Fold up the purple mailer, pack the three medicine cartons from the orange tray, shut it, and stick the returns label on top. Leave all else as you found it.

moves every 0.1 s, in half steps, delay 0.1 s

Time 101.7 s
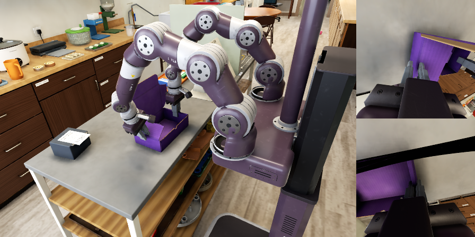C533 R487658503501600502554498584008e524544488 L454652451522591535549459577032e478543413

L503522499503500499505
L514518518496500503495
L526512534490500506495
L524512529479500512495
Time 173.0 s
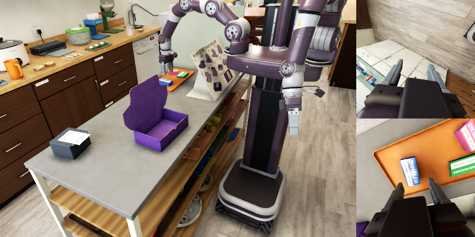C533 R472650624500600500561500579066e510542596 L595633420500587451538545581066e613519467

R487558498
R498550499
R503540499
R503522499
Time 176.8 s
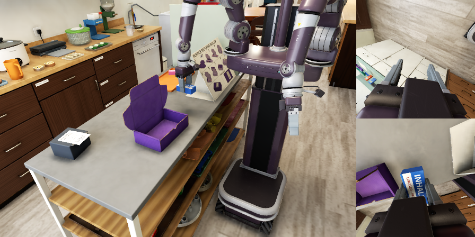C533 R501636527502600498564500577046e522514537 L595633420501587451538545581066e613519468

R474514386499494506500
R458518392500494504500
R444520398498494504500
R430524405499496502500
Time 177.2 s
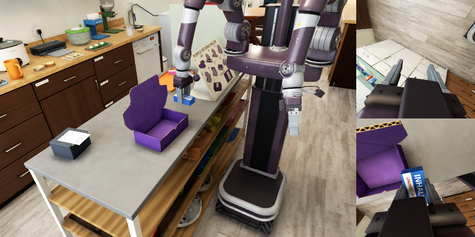C533 R496639503499600499560501580046e522520521 L595633420500587451538545581066e613519468

R422524412499496502500
R416524420500496500500
R417522427500494500500
R433518446
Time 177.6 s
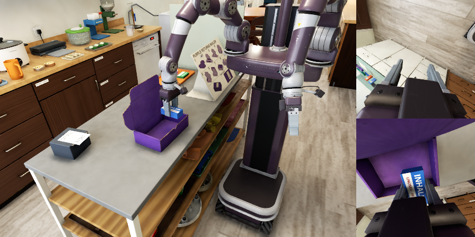C533 R479644484499600500558500582046e514534511 L595633420500587451538545581066e613518468

R455512465497498501500
R477504483
hold
hold
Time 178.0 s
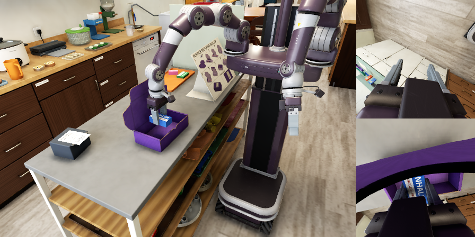C533 R468648476500600500556500583046e509544508 L595633420500587451538545581066e613518468

hold
R497526505500496500500
R491554509500492500500
R493572510
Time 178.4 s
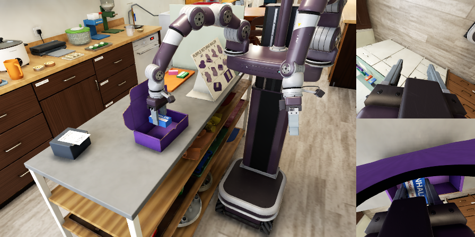C533 R468649476500600500555500583046e509546508 L595633420500587451538545581066e613518468

R497572505
R503558504
R504536502499500502510
R504514502500500500509
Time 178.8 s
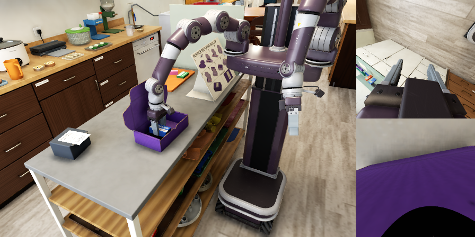C533 R467664477500600500553500585046e506558507 L595633420501587451538545581066e613518468

R504502502
R502500501
hold
hold
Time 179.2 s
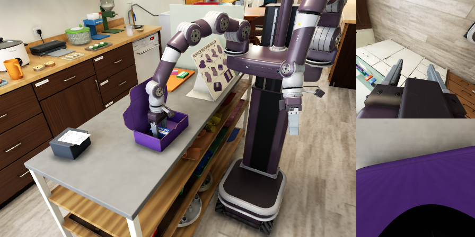C533 R467667477500600500553500585055e506560506 L595633420500587451538545581066e613518468

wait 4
R502496501
hold
hold
hold
R504462502
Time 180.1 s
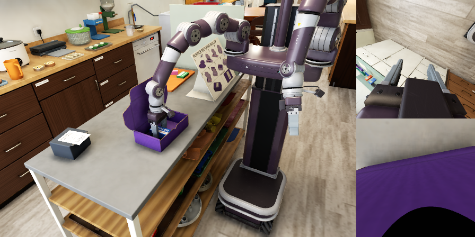C533 R467666477500600500553500585055e506560506 L595633420501587451538545581066e613518468

R503424504499500502513
R511402510501498503500
R523400522503496504500
R546416548505490504500
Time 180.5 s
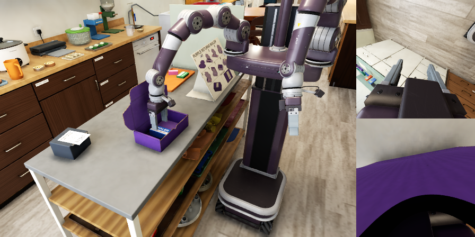C533 R468651478499600500552501585068e508548508 L595633420501587451538545581066e613518468

R563440577505486504500
R568452594505486503500
R563454601504486502500
R553456607503486499500
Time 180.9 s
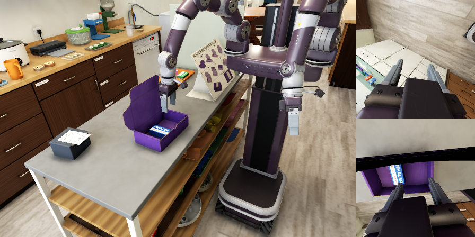C533 R480639494495600502544501590068e516528516 L595633420501587451538545581066e613518468

R545460610503486499500
R534462614503488499500
R528464618504488497500
R521468619502488496500
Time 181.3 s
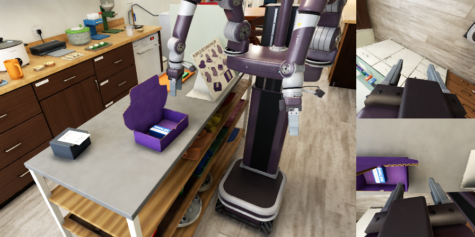C533 R489630518494600502535501594068e523514530 L595633420501587451538545581066e613519468

R514472620502488496500
R509476621502490496500
R503480623501490498500
R498484625501490498500
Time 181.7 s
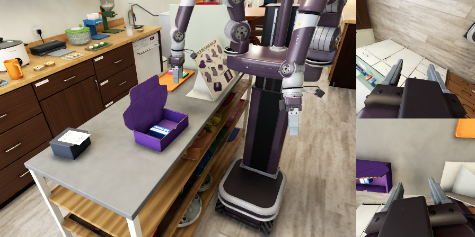C533 R491625543496600500527501596068e526508546 L595633420500587451538545581066e613519467

R496488624501492498500
R492494625501492498500
R492500625501494498500
R489504625502494501500
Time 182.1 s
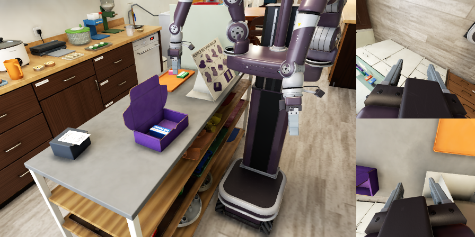C533 R489624569497600499520502598068e527507561 L595633420500587451538545581066e613519467

R490508624502494501500
R492514625503494504500
R493518623502494505500
R495522622502494505500
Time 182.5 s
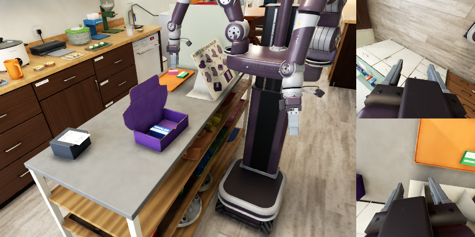C533 R487626596496600498516503599068e524512575 L595633420500587451538545581066e613519467

R497526623504496506500
R501530620505496509500
R501534620504496511500
R503538619503496512500
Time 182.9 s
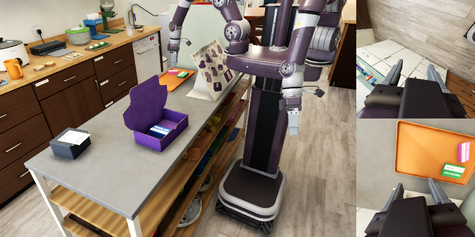C533 R486632621491600498512503599068e524520591 L595633420500587451538545581066e613519467

R506540618505496513500
R507540616507496514500
R507542616507496514500
R505544615507496514500
